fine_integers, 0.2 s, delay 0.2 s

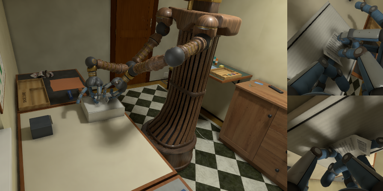R 797 25 852, 3 44 -90, -28 86 42, 0, tips 0 -7 174, -26 0 114, 0 11 180, -140 0 161. L 715 33 873, 65 -15 -74, 74 -5 67, 18, tips 0 25 179, -26 0 113, 1 -13 180, -139 0 161. Base. Camera 1174 1208 1568, -49 -74 -47, -86 51 9
79731,2512,85193,-4133,29384,6778,0,0,-680,17439,-2574,4,11368,-16,1096,17959,-13969,-7,16076,71492,3313,87263,18456,16585,5467,1833,0,2452,17871,-2567,0,11310,64,-1340,18036,-13865,0,16126,0,0,0

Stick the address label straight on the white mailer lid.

79731,2472,85070,-4130,29391,6760,0,0,-246,17377,-2512,4,11404,-11,998,17931,-13924,-7,16054,71292,3304,87259,18457,16586,5467,1009,0,2459,17874,-2556,0,11310,-46,-575,17552,-13969,0,16042,6,-9,-4
